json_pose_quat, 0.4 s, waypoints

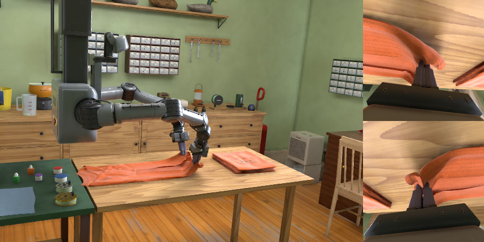R 647 -74 74, 6 43 -90, -100 0 -7, 8. L 646 82 75, 7 -44 -90, 100 0 8, 4. Base. Camera -272 -1769 692, 42 88 -20, 90 -42 7
{"right": {"position": [0.647, -0.074, 0.074], "rotation": [0.178, -0.695, 0.684, 0.132], "gripper": 0.008}, "left": {"position": [0.646, 0.082, 0.075], "rotation": [0.184, 0.694, 0.683, -0.132], "gripper": 0.004}, "base": [0.000, 0.000, 0.000]}

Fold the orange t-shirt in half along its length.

{"right": {"position": [0.646, -0.073, 0.074], "rotation": [0.180, -0.695, 0.684, 0.131], "gripper": 0.007}, "left": {"position": [0.645, 0.082, 0.076], "gripper": 0.006}}
